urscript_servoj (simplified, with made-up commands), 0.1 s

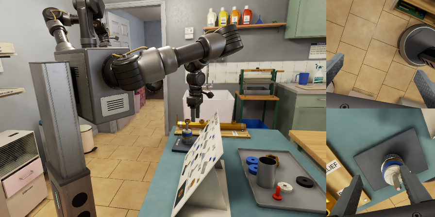R joints 108 30 -117 114 -68 7 64, 481 -220 159, 0 0 -100, -95 -31 0, 58. L joints 4 136 15 115 -65 50 90, 377 435 462, 14 -14 -98, -72 -70 0, 110. Torso joints 808. Base. Camera -309 -820 490, 66 71 -27, 73 -69 -3
right: servoj([1.8922, 0.5232, -2.0431, 1.9900, -1.1795, 0.1309, 1.1096])
right: rq_move(120)
left: servoj([0.0629, 2.3702, 0.2566, 2.0017, -1.1414, 0.8693, 1.5741])
left: rq_move(0)
set_torso([0.808])
set_base([0.000, 0.000, 0.0000])

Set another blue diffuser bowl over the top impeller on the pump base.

right: servoj([1.9285, 0.5710, -2.1060, 1.8391, -1.1700, 0.2021, 0.7598])
left: servoj([0.0637, 2.3700, 0.2555, 2.0013, -1.1421, 0.8693, 1.5725])
set_base([0.000, 0.000, -0.0002])
